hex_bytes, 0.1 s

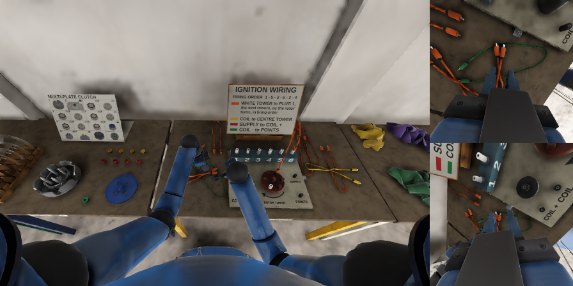R 88 690 381, 6 85 52, 50 43 -75, 26. L -49 757 436, 25 97 5, 19 0 -98, 25. Base. Head 0 52. Camera 850, 0 79 62, 100 0 0

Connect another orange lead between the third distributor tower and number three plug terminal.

7FC80A7FB800800800B917FF80280A800800800BC1800800800800800
